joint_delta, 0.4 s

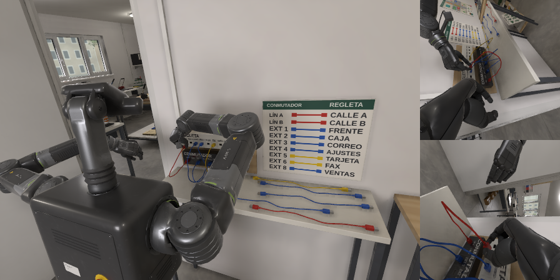R joints 115 9 -100 80 89 -40 -23, 576 125 1059, 61 0 -79, 0 100 0, 1, tips 15 36 124, 16 59 125, 7 45 62, -10 43 56, -22 42 51. L joints 121 88 -103 123 91 -48 -46, 459 334 1026, 61 21 -77, -34 94 0, 9, tips 15 -30 125, 15 -64 125, 6 -43 74, -10 -40 66, -21 -39 59. Torso joints 245. Base. Camera -257 -414 1456, 84 40 -36, 39 -92 -10

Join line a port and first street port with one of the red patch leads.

R463467508395558501395499t502519493i503479491m500500500r499499500l501500500 L502501502501500497501500t500500500i500500500m500500500r500500500l500500500 B500500500
